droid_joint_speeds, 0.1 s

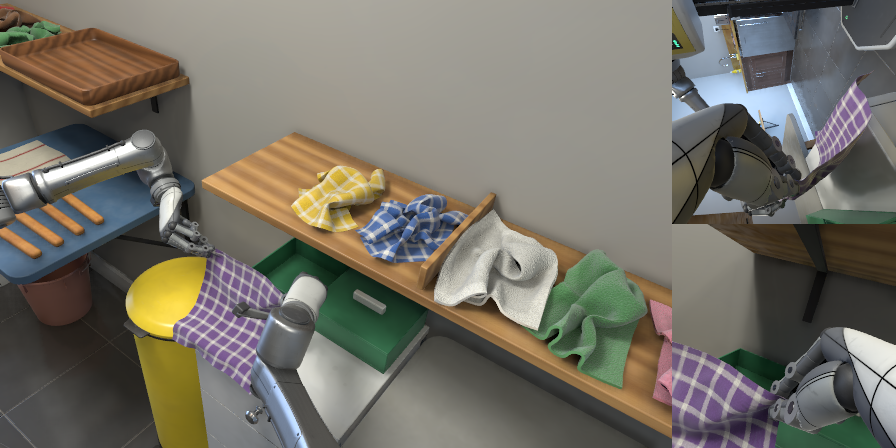R joints 48 46 -74 101 -4 -32 101, 687 -48 878, 25 47 -85, 90 20 38, 0, tips 18 45 135, 28 54 136, 8 51 135, -11 47 60. L joints 39 42 -22 77 116 -88 -147, 660 197 885, 43 -75 -50, 87 50 0, 0, tips 18 -45 135, 26 -56 136, 7 -51 135, -11 -46 60. Torso joints 725. Base. Camera 162 -571 1637, 62 51 -60, 67 -74 7

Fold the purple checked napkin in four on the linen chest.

[0.01, -0.01, 0.00, -0.02, 0.01, 0.01, 0.00, 1.00, 0.000, 0.000, 0.000, 0.000, 0.000, 0.000, 0.000, 0.000, 0.000, 0.000, 0.000, 0.000, 0.09, -0.05, -0.01, -0.17, -0.02, -0.06, -0.06, 1.00, 0.000, 0.000, 0.000, 0.000, 0.000, 0.000, 0.000, 0.000, 0.000, 0.000, 0.000, 0.000, 0.000, 0.000, 0.000, 0.00]
